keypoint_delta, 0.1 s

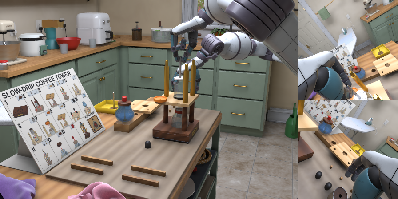R 179 438 1559, -1 100 1, -100 -1 6, 60, tips 21 18 153, 33 98 155, 9 98 154. L 123 226 1279, -10 100 2, 97 10 -21, 0, tips 21 -48 153, 24 -71 155, 9 -55 79. Base. Camera 559, 0 30 96, 100 0 0

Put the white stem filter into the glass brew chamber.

R505500499508498500499501499t500500500i500500500m500500500 L504502504502500502502500501t501492497i501507498m500500500 B500500500
